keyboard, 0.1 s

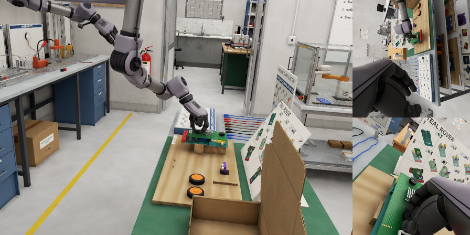R 127 487 1318, 0 100 1, 93 0 -36, 18, tips 14 30 124, 22 63 125, 5 63 125, -12 43 56, -28 40 50. L -340 166 1746, 38 76 52, -72 -11 69, 24, tips 15 -27 124, 22 -66 125, 5 -67 125, -11 -40 66, -27 -38 59. Base. Camera 597, 2 31 95, 100 -6 0

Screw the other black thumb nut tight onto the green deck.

R> e7 x15
